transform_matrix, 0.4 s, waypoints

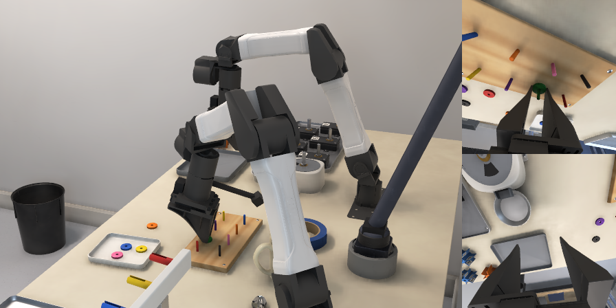R 398 -296 122, 4 2 -100, 2 100 2, 75. L 355 45 27, 23 4 -97, -18 98 0, 24. Camera -148 1164 712, 34 -86 -37, -93 -37 -1
right matrix: -0.999 0.018 0.041 0.398 0.019 1.000 0.020 -0.296 -0.040 0.021 -0.999 0.122; gripper: 0.075
left matrix: -0.956 -0.177 0.232 0.355 -0.173 0.984 0.037 0.045 -0.235 -0.005 -0.972 0.027; gripper: 0.024

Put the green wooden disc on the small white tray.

left matrix: -0.959 -0.177 0.223 0.355 -0.171 0.984 0.045 0.045 -0.227 0.005 -0.974 0.041; gripper: 0.020
